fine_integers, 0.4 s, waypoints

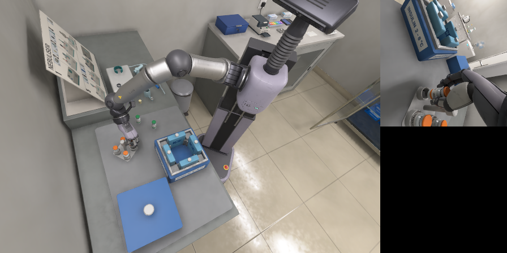R 443 -469 82, 16 -8 -98, 44 90 0, 16, tips 12 23 104, 20 52 105, 5 52 105, -8 36 47. Base. Camera 738 -199 806, -55 -5 -83, -31 94 15
44301,-46856,8158,6774,28907,-582,1630,1220,2320,10431,1952,5189,10475,549,5231,10488,-817,3571,4688,0,0,0

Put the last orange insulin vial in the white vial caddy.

44341,-46822,7561,6793,28886,-589,163,1331,3331,10221,1876,4658,10332,500,4855,10309,-815,3575,4680,-7,4,1
